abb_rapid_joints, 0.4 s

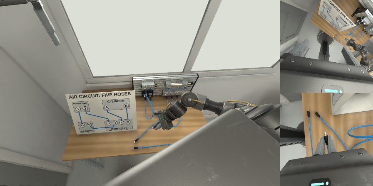R joints 6 51 -32 115 -64 -23 -142, 334 -262 96, 11 47 -88, 97 -25 -1, 12. L joints 162 1 -139 95 -34 68 -172, 450 81 678, 0 0 -100, 0 -100 0, 110. Torso joints 918. Base. Head -27 51. Camera 118 -35 808, 56 -29 -78, -46 -89 0
T_ROB_R: MoveAbsJ [5.7,51.2,-31.5,114.9,-63.8,-23.4,-141.8], vmax, fine, tool0;
T_ROB_R: g_MoveTo 12.2;
T_ROB_L: MoveAbsJ [162.4,0.7,-139.1,95.3,-33.7,68.3,-172.4], vmax, fine, tool0;
T_ROB_L: g_MoveTo 110.0;
Set_torso [918.2];
Set_base [0.0,0.0,0.0];
Set_head [-27.1,51.0];

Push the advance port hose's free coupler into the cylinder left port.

T_ROB_R: MoveAbsJ [1.9,56.1,-26.2,119.3,-59.5,-26.2,-126.7], vmax, fine, tool0;
T_ROB_R: g_MoveTo 0.0;
Set_head [-27.0,50.9];
